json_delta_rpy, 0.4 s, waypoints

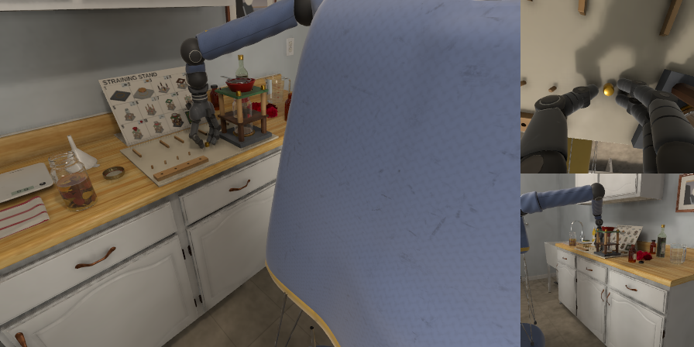R 835 -128 946, 3 -3 -100, 14 -99 3, 30, tips 0 -27 176, 15 26 178, -15 26 178. Base. Camera -110 419 1426, 64 -57 -52, -68 -73 -2

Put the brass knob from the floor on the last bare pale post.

{"arm": {"position": {"x": -0.8, "y": 0.3, "z": 0.6}, "rotation": {"roll": -0.1, "pitch": 0.0, "yaw": 0.0}, "grip": 0.09, "thumb": {"thumb_x": 0.0, "thumb_y": 7.8, "thumb_z": 0.6}, "index": {"index_x": 0.0, "index_y": -10.3, "index_z": 0.1}, "middle": {"middle_x": 0.0, "middle_y": -8.6, "middle_z": 0.0}}, "base": {"forward": 0.0, "left": 0.1, "turn_left": 0.0}}
